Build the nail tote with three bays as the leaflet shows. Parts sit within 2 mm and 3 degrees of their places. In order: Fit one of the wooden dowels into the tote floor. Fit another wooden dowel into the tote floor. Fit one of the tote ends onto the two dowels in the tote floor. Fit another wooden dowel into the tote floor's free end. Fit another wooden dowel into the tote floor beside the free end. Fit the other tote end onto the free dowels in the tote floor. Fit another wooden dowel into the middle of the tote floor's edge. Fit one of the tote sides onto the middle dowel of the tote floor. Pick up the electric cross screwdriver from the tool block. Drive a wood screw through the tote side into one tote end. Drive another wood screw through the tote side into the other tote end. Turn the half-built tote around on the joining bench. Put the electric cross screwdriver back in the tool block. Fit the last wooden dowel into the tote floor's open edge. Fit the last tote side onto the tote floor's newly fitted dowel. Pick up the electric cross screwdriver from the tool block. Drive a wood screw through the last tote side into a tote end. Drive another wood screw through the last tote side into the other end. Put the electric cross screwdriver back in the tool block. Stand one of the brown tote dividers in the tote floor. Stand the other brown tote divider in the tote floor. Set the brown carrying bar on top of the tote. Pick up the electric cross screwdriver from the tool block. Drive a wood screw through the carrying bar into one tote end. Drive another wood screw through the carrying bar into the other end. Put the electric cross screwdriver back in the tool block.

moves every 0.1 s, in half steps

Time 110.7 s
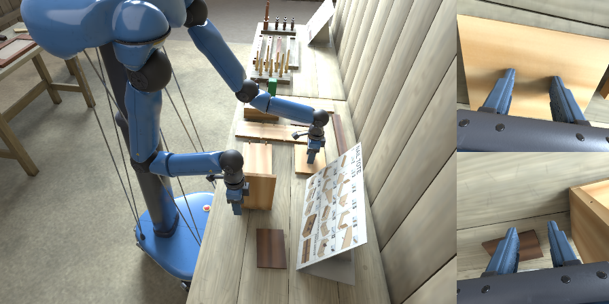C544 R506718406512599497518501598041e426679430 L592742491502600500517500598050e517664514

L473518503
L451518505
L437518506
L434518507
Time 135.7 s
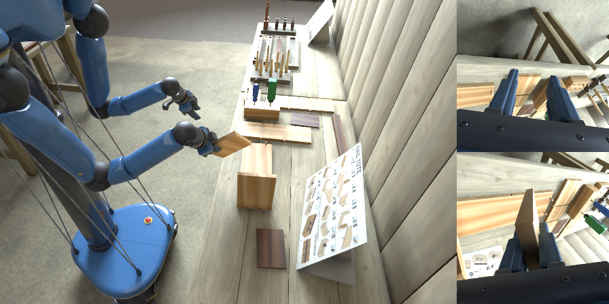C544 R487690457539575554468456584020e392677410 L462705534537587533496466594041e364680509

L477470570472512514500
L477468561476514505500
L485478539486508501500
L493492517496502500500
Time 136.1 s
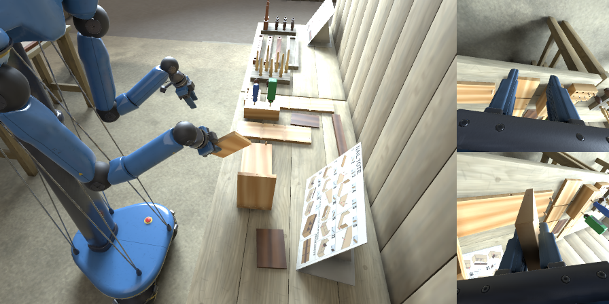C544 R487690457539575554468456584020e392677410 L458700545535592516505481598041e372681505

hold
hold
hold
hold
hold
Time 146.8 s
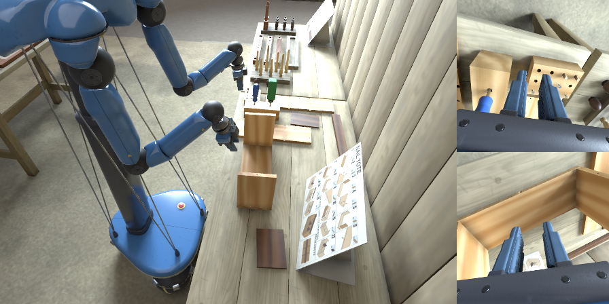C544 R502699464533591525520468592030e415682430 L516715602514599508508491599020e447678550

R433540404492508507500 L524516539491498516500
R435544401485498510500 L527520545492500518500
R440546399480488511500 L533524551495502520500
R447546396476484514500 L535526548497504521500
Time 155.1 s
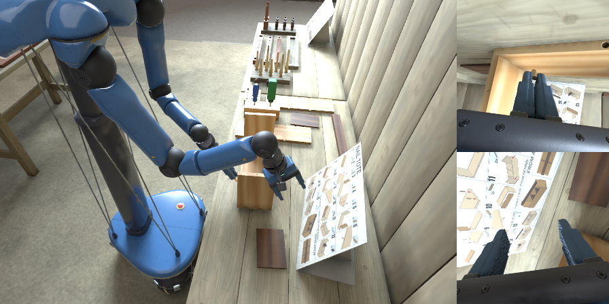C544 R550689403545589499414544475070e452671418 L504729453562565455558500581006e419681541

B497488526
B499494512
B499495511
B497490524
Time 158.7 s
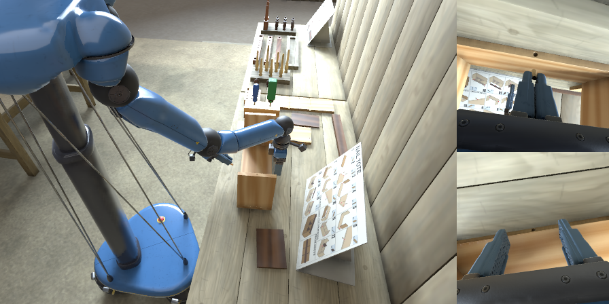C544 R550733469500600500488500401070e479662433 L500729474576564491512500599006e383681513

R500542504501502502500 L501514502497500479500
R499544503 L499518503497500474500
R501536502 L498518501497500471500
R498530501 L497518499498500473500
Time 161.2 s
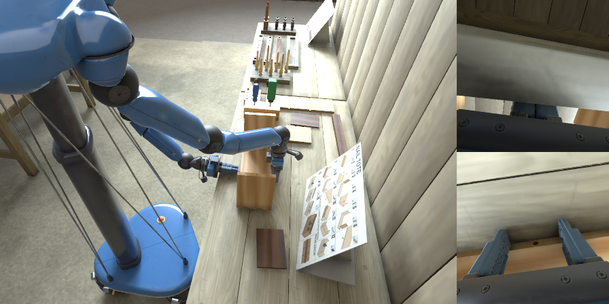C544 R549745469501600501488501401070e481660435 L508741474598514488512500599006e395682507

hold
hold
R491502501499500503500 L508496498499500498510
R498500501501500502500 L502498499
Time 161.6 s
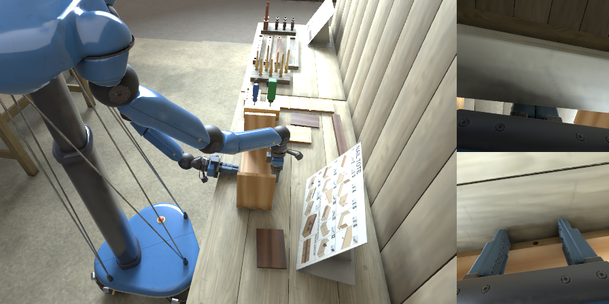C544 R549745469500600500488500401070e481660435 L508741474598514488512500599006e395682507

R500500500 L500498500500500500500
hold
hold
L497500499
L491500501
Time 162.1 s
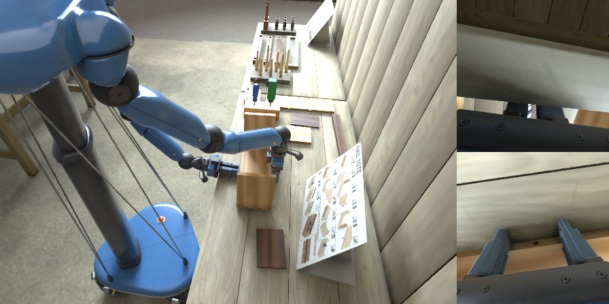C544 R549745469499600501488501401070e482660435 L508741474598514489512500599016e395682507

L485500502
L482500501
L483500503
L491498508
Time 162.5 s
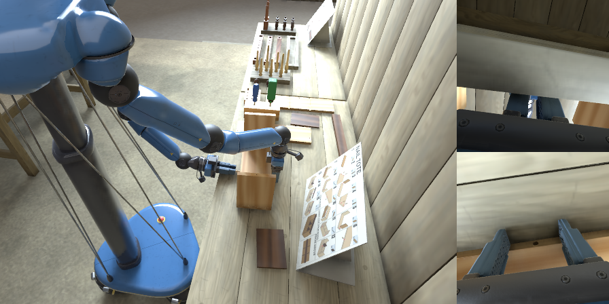C544 R549745469499600501488501401070e482660435 L505741474598514488512500599016e392682509

L499500514
L502500515
L503500512
L506500506
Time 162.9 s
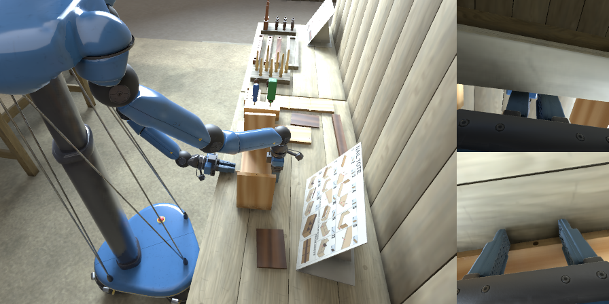C544 R549745469499600501488501401070e482660435 L505741477598514488512500599016e391682509

R498500501 L510498501
R491502501 L515496498499500498500
R483504498499500503500 L519494496
R477506500499500505500 L525494495501498497500
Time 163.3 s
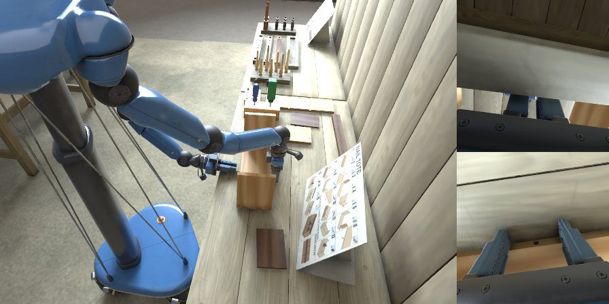C544 R549745470501600501488501401070e481660435 L506741477598514488512500599016e392682509

R474508499498500508500 L532492495
R469510499499500510500 L534490494498498497500
R465512499 L538490494
R461512500 L543488494
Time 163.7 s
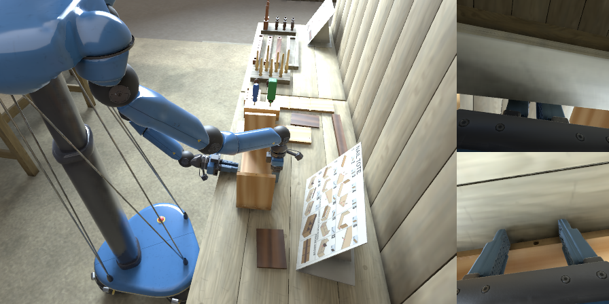C544 R549745469501600501487501401070e481661434 L508741477598514488512500599016e394682508

R459514501498498513500 L544486493
R459514501499498514500 L544486493
L540486493499496494500
L540486493
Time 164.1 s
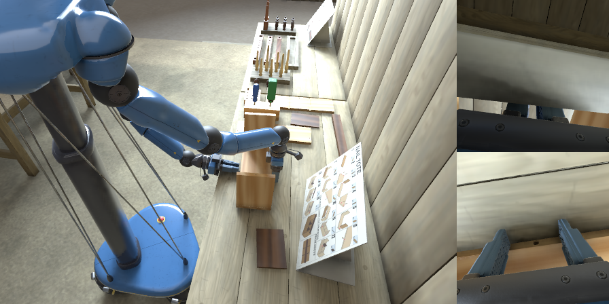C544 R549745469501600501487501401070e480661434 L509741477598514488512500599016e395682508

hold
L538486494
R468512500500498512500 L531490494500498496500
R478510501499498510500 L521492497501498497500
R488504503500498507500 L512496497500498500500
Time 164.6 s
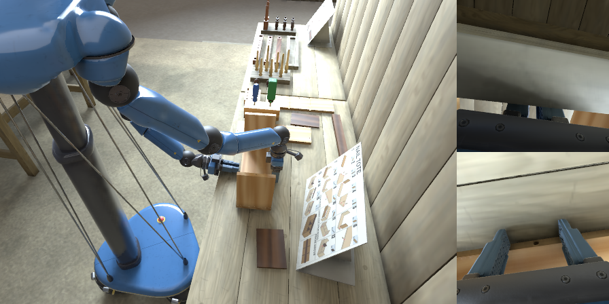C544 R549745469501600501487501401070e481661434 L509741477598514488513500599016e395682508

R497502502499498503500 L502500499
R498502501 L491500501
R498500501 L482500501
R498500501501500502500 L485500502
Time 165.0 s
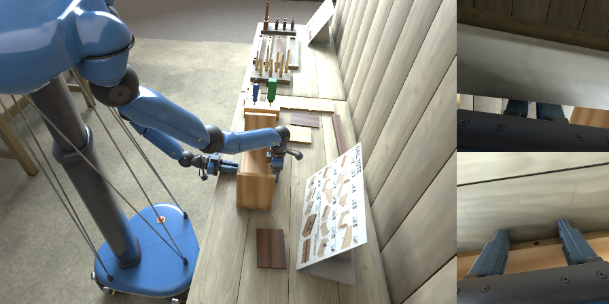C544 R549745469500600500488500401070e481660435 L507741477598514488512500599016e393682508

hold
L498498501
hold
hold
hold
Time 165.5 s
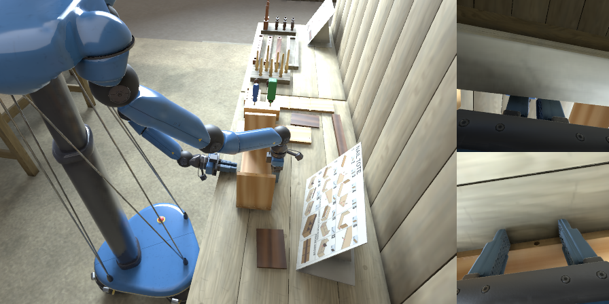C544 R549745470500600501488501401070e482660435 L507741477598514488512500599016e393682508

R504476500 L485500502
R508452498 L470500504
R508440498 L464500505
R503442498500502500500 L466498508500498500500
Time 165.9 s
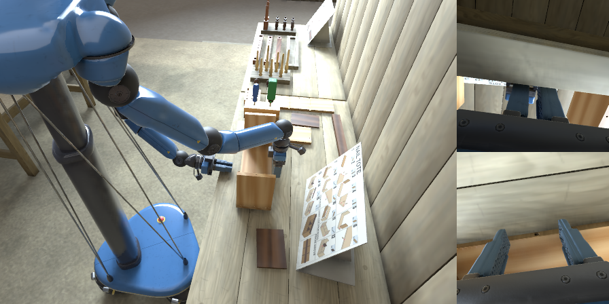C544 R550735469500600501488501401070e480661434 L501741478598514489511500599016e388682510

R505448497500512500500 L468490528500490500500
R509456495503524501500 L467480551501480502500
R509450492506540499500 L463470577502468503500
R508442486506556499500 L457466594504458507500
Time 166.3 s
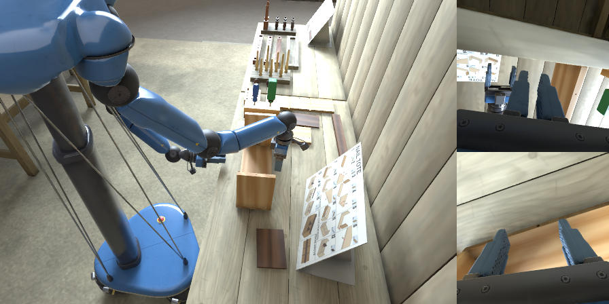C544 R552724468501600504465504407070e479663432 L493737492598516507493499600016e379681515

R503444482505562497500 L457468597506456515500
R502452480507564496500 L462474589505460520500
R499462478507566496500 L468482576503464526500
R498466476506566494500 L471486565501468530500
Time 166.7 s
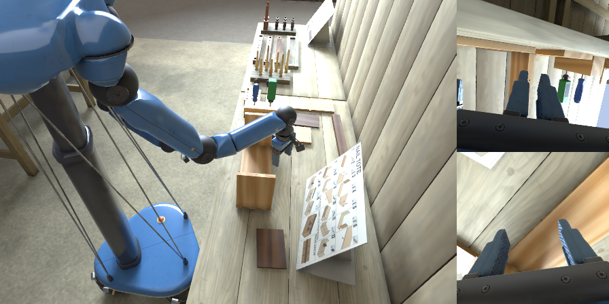C544 R552714463507600507425510435070e476666428 L485731510588532535466492594016e369678520

R496472472506564494500 L473490553498474533500
R496474472508564493500 L475492545497478534500
R495476471509566492500 L474494536495482535500
R493478467509564492500 L476496530495486535500
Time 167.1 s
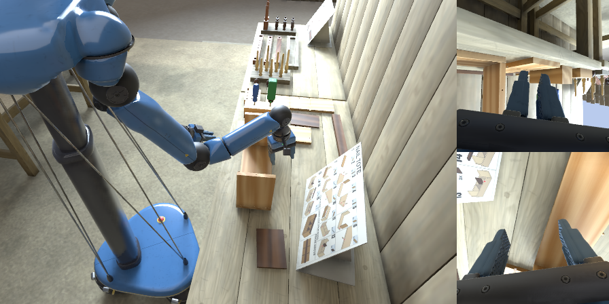C544 R551708457516598507404518480070e470670425 L479730519571554546455484588016e365677519

R493478465511564491500 L476494526493490536500
R493478465513564490500 L475492521489494537500
R494478462515564489500 L474490520486496536500
R493478460516562488500 L474490520485498534500
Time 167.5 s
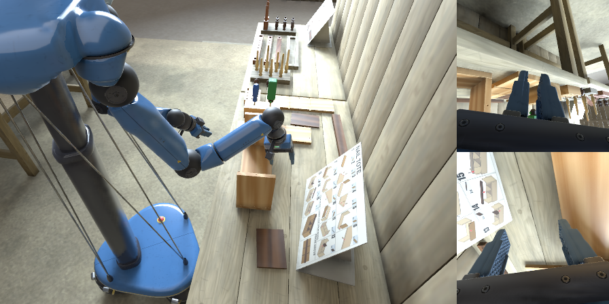C544 R550703449528596507408525529070e464674420 L474728524551575542457480588016e365678515

R494474457518562487500 L471486522482502533500
R494470453518562487500 L467482524481504532500
R494466450520560486500 L459480526479504531500
R494464446522558483500 L451480531477504532500
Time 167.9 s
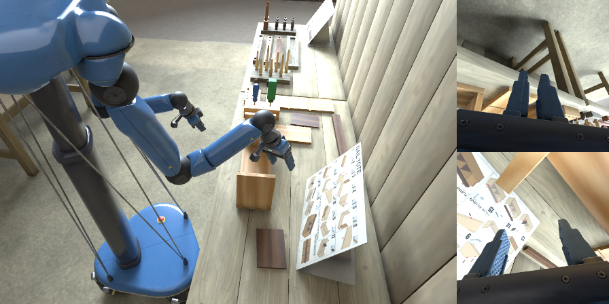C544 R548696438541591505434525571070e456677416 L465724529532590528463485592016e366678508

R493458440523558480500 L438476533474502531500
R491454436522556478500 L428476535472500528500
R493456444518544480500 L427478530475498524500
R495464455514532485500 L439482522479498519500
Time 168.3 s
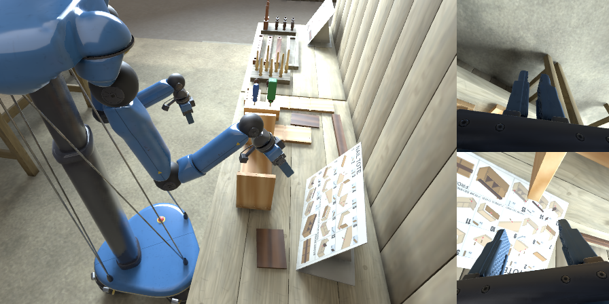C544 R546687425555583501468520593070e448680412 L451719536514599509466497594016e370679501

R498478473508518491500 L463490512488498511500
hold
hold
hold
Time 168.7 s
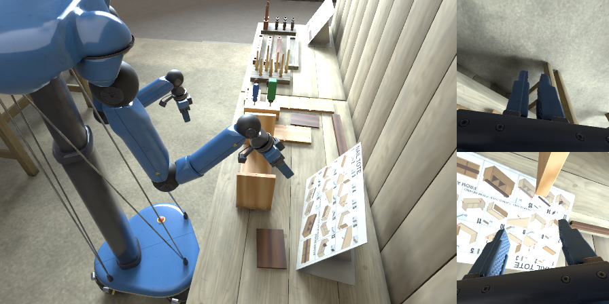C544 R546685423558582500474518595070e446680411 L448718537511599505465499594016e371679499

hold
hold
B501503503
B504511512
B508522524
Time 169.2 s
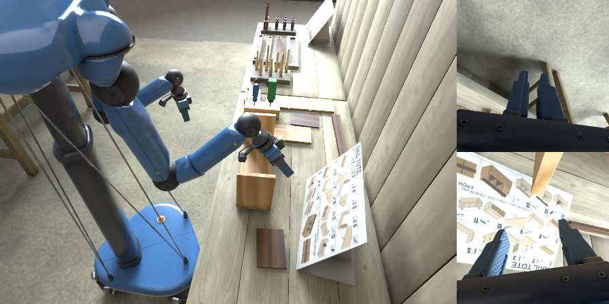C544 R547685426558582502472518594070e447680414 L446718539511599506464498593016e371679501

B512534536
B515544546
B516551555
B517556561
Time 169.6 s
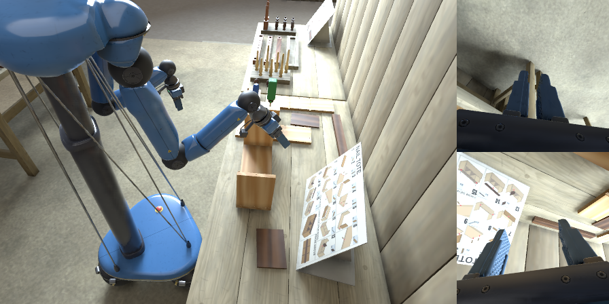C544 R548685467557582509459518590070e450680440 L433718565510599507452498587016e363679516

B518560565
B519561566
B518559565
B517556561
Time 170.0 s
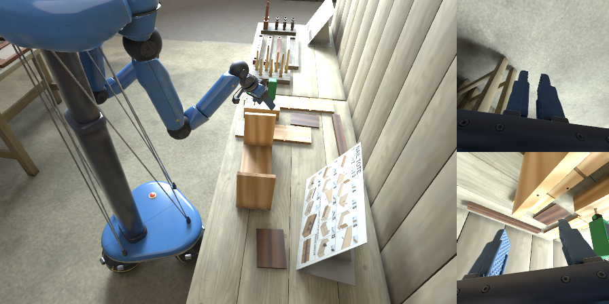C544 R539685526554582520442518580070e449680480 L407718599508599509435499576016e348679537

B516550555
B514542547
B511533537
B508522525
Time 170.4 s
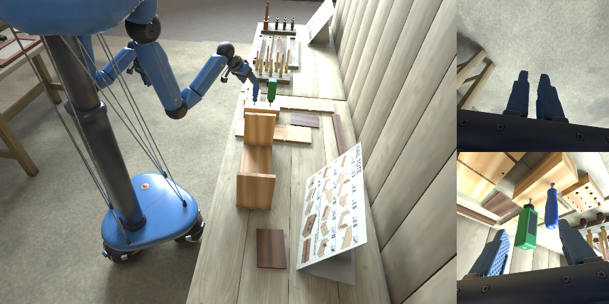C544 R524685568551582527431519570070e443680509 L383719621507599510425499566016e335679550

B504511513
hold
hold
hold
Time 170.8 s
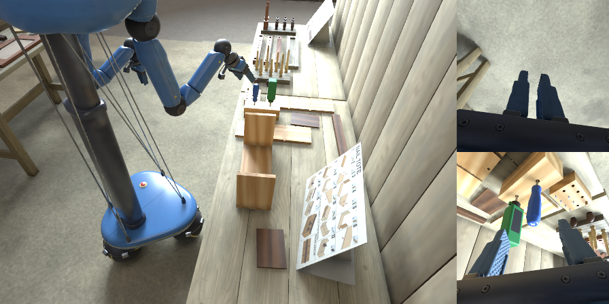C544 R522685573550582529430519569070e441680513 L380718622507599510423499564016e332679552

hold
hold
hold
hold
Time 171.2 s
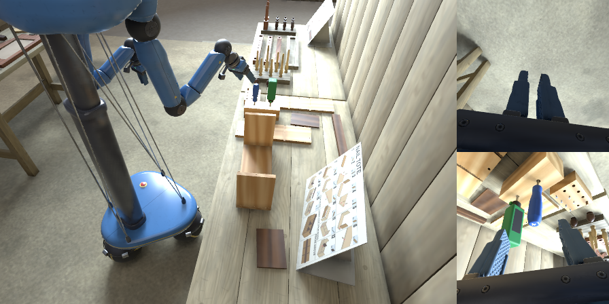C544 R522685573550582529430519569070e441680513 L380719623507599510423499564016e333679552

hold
hold
R502504496500502502480
R514522478498514508500
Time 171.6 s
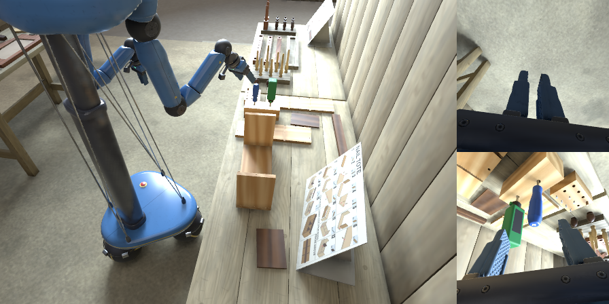C544 R522686573549582529430518569070e441680513 L380718622507599510423498564016e332679552

R528542456494526518500
R540562436494538526500
R548574426494548530500
R550580428494552532500
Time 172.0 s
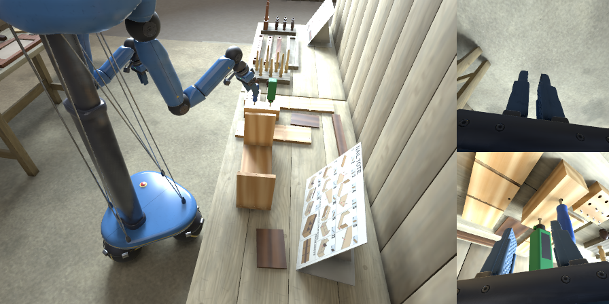C544 R530698560539591513449510585050e446679513 L380718623507599510423499564016e332679552

R554578436496554534500
R560580448498552534500
R566578460500550532500
R564576466504546530500
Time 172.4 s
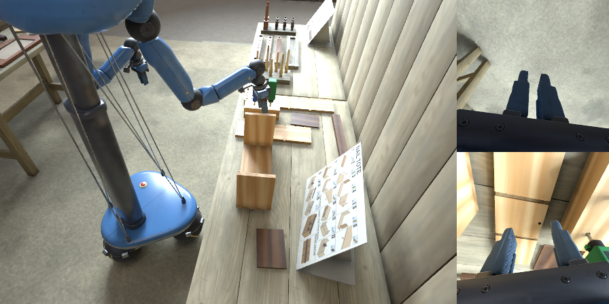C544 R543716548517599500484503599050e462674516 L380718622507599510423499564016e332679552

R562572468506544526500
R552562470504538520500
R538550476502532512500
R522530486500522506500
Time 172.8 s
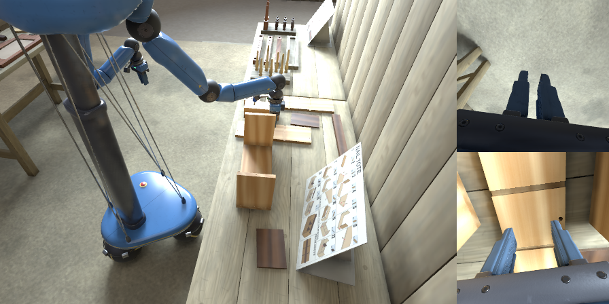C544 R555731542501600500514500599050e478665517 L380718622507599510423498564016e333679552

hold
hold
hold
R500500500
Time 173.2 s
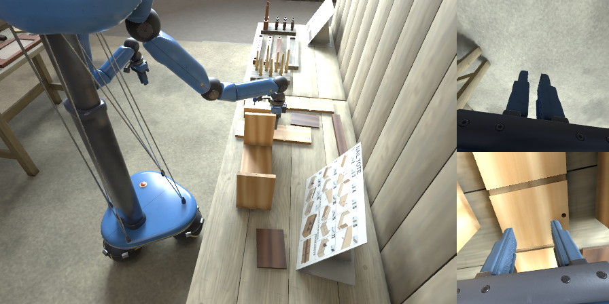C544 R556732541500600500518500598050e480663517 L380718623507599510423499564016e332679552

hold
R500510500
R500534502
R498550504
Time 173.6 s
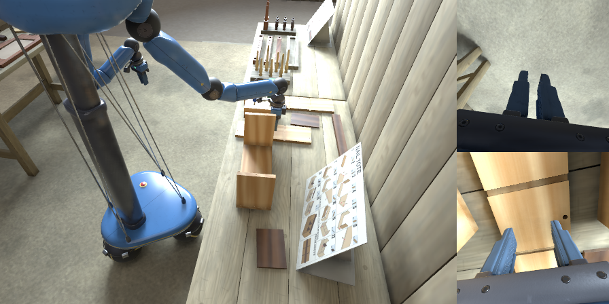C544 R556735541500600500518500598050e481663518 L380718622507599510423498564016e332679552

R498544502
R498534500
R496526498
R494522498
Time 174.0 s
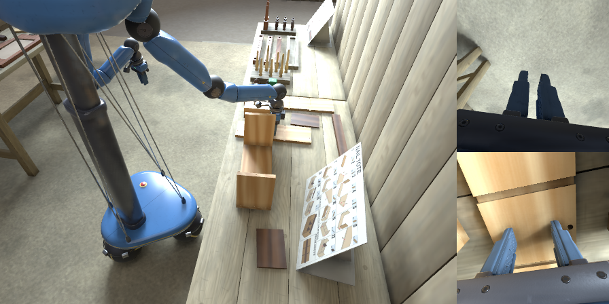C544 R556742541500600500518500598050e482661518 L380718622507599510423499564016e333679552

R494524498
R484524500500498502500
R462524504
R436524508
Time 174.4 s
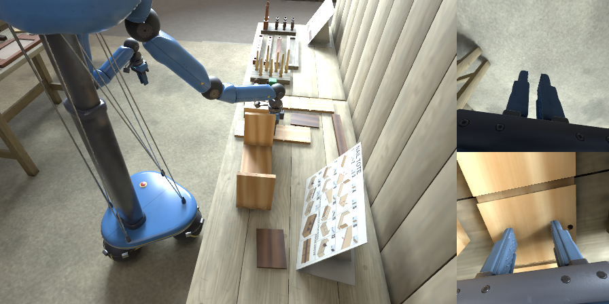C544 R553742542500600500517500599050e479664518 L380718622507599510423499564016e333679552

R426524508
R428524508
R438524508
R454524504
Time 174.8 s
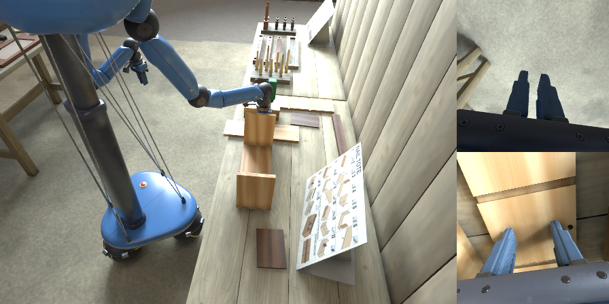C544 R539742544501600500517500599050e466672516 L379718622507599510423499564016e332679552

R474524502
R484524500
hold
hold
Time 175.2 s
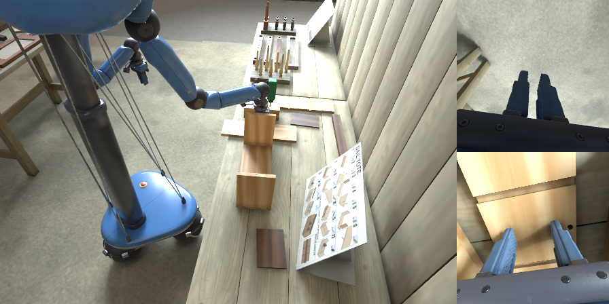C544 R538742545501600500517500599050e464673515 L380718622507599511423499564016e333679552

R490492500500500502490
R492462502498498500500
R496438502490486486500
R480434496480472472500
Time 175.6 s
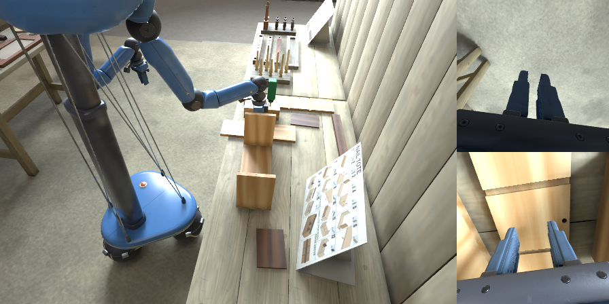C544 R536733545508600495510504599040e460675515 L380718623507599510423498564016e332679552

R456428494474462464500
R438422496470458460500
R420428500468456460500
R404440504466452462500
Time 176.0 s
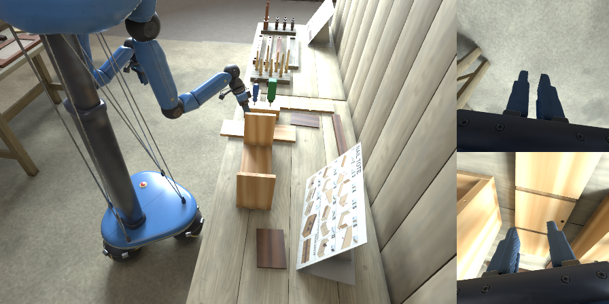C544 R521717545540590481483527595040e439681509 L380718623507599510423498564016e332679552

R396466508464452466500
R392492512460452470500
R400522520456458472500
R416542526452464472500
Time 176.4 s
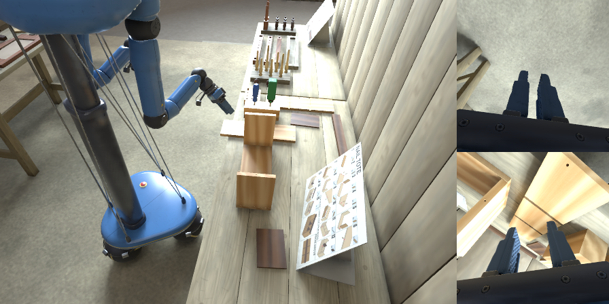C544 R499718548566570474464560571040e423681494 L380718622507599510423498564016e332679552

R436554528448472466500
R452556528450478460500
R464552526454480458500
R474550520458480460500
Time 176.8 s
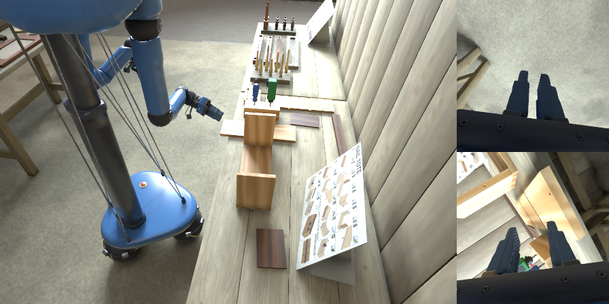C544 R489729554587535467478590538040e427682498 L380718623507599510423498564016e333679552

R482548510462480464500
R488548502466478470500
R492548496466476476500
R496546488468478480500
